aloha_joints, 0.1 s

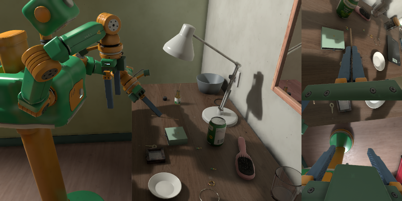R joints 149 28 -116 77 138 -108 44, 329 -148 285, -1 0 -100, 0 -100 0, 80. L joints 68 26 -64 122 -146 89 107, 457 8 137, 73 -28 -62, 19 -79 58, 3. Torso joints 670. Camera 528 -796 640, -11 87 -48, 99 12 0
[1.194, 0.449, -1.115, 2.127, -2.550, 1.558, 1.860, 0.03, 2.597, 0.490, -2.021, 1.335, 2.407, -1.890, 0.774, 1.00, 0.670]

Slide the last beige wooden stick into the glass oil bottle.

[1.173, 0.552, -0.987, 2.246, -2.451, 1.650, 1.975, 0.00, 2.597, 0.489, -2.021, 1.336, 2.406, -1.890, 0.775, 1.00, 0.670]
